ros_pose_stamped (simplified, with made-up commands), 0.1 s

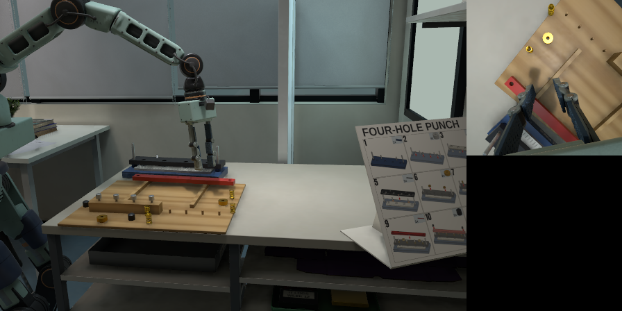R 680 -95 110, 10 -10 -99, -73 -68 0, 40. Base. Camera 684 -1317 439, 6 97 -25, 100 -7 -2
pose: {position: {x: 0.6795, y: -0.0949, z: 0.1104}, orientation: {x: 0.915, y: -0.398, z: 0.066, w: 0.028}}
gripper: {position: 0.0396}
base: {forward: 0.0000, left: 0.0000, turn_left: 0.000}

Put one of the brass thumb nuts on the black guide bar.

pose: {position: {x: 0.7019, y: -0.1456, z: 0.0969}, orientation: {x: 0.890, y: -0.447, z: 0.082, w: 0.040}}
base: {forward: -0.0001, left: 0.0000, turn_left: 0.000}
